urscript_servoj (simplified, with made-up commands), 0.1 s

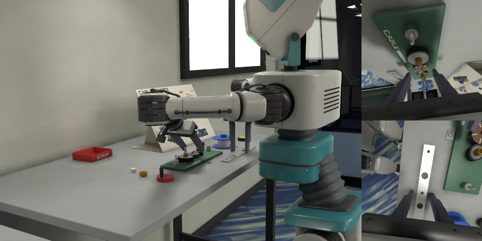R joints 99 49 -96 129 -85 87 -15, 340 -169 22, 0 0 -100, 100 9 0, 52. L joints 92 50 -98 111 -65 42 -38, 444 26 53, 6 -73 -68, 100 8 0, 68. Torso joints 288. Base. Camera -409 1271 394, 58 -80 -15, -81 -59 -2
right: servoj([1.7240, 0.8486, -1.6719, 2.2494, -1.4821, 1.5186, -0.2646])
right: rq_move(152)
left: servoj([1.5988, 0.8690, -1.7149, 1.9311, -1.1260, 0.7280, -0.6629])
left: rq_move(120)
set_torso([0.288])
set_base([0.000, 0.000, 0.0000])

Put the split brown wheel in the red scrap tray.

right: servoj([1.7669, 0.8687, -1.6309, 2.2334, -1.4155, 1.5636, -0.2973])
